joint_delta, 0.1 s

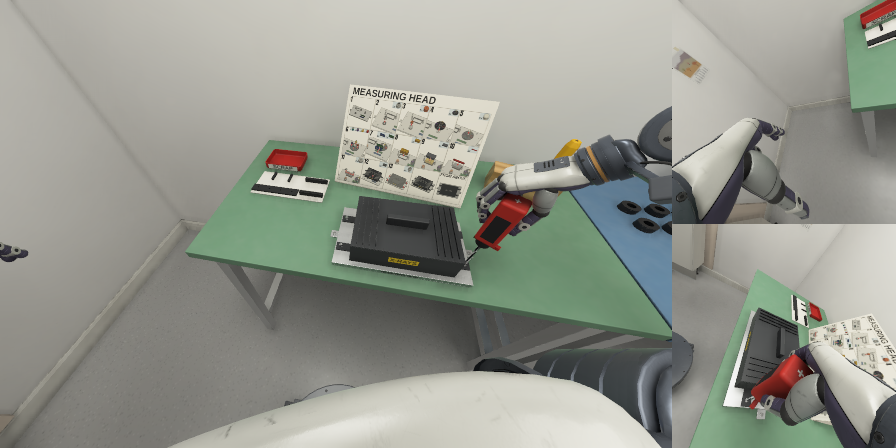R joints 102 108 -84 125 116 -75 -28, 340 -394 181, -2 2 -100, 69 72 0, 34, tips 29 20 124, 23 71 125, 5 67 125, -11 43 56, -22 41 51. L joints 128 105 -104 128 75 -84 34, 396 454 189, 0 1 -100, -98 -20 0, 96, tips 15 12 123, 23 -106 124, 7 -106 126, -10 -41 66, -22 -39 59. Torso joints 618. Base. Head -13 49. Camera 127 -19 506, 64 -15 -76, -23 -97 0

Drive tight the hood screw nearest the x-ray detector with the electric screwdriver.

R503502523510493493544485t503541483i498478493m500484493r500500500l501500500 L500506501500500501495500t500500500i500500500m500500500r500500500l500500500 B500500500
